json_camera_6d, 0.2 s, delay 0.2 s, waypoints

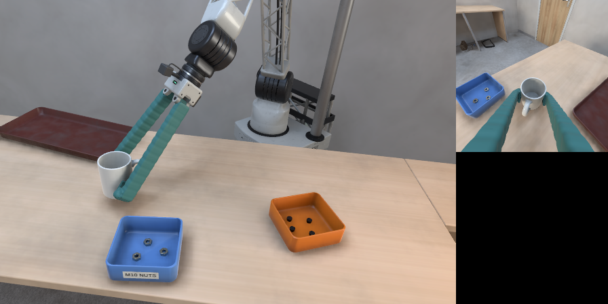R -279 72 854, -59 80 8, -56 -48 67, 80. Camera 602, 7 -84 -54
{"arm": {"position": [-0.279, 0.072, 0.854], "rotation": [-0.581, -0.351, -0.734, -0.562, -0.480, 0.674], "gripper": 0.080}}

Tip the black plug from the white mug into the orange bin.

{"arm": {"position": [-0.278, 0.066, 0.851], "rotation": [-0.585, -0.349, -0.732, -0.563, -0.476, 0.676], "gripper": 0.071}}
